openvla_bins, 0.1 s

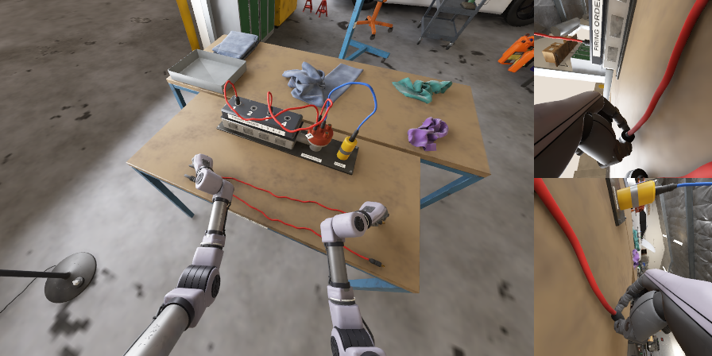R 424 165 692, 67 55 50, 45 -84 31, 1, tips 12 34 124, 21 57 125, 5 44 67, -11 40 59, -27 37 54. L -310 -42 816, -67 17 72, -16 92 -37, 2, tips 13 -33 123, 21 -58 125, 5 -44 67, -11 -40 59, -27 -38 55. Base. Head 0 59. Camera 697, 0 -51 -86

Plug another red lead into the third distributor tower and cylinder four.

124 131 118 131 126 128 0 128 128 128 128 128 128 128 128 128 128 129 127 128 128 127 132 123 119 128 132 122 0 128 128 128 128 128 128 128 128 128 128 127 127 128 128 128 128 128 128 128 128
